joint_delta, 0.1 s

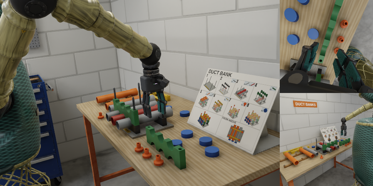R joints 145 37 28 110 127 61 119, 690 -269 175, 0 1 -100, -98 -19 0, 52. Torso joints 565. Base. Camera 425 -1265 526, 20 95 -25, 97 -23 -10

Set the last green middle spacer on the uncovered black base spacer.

R480516476493471479485500 B500500500
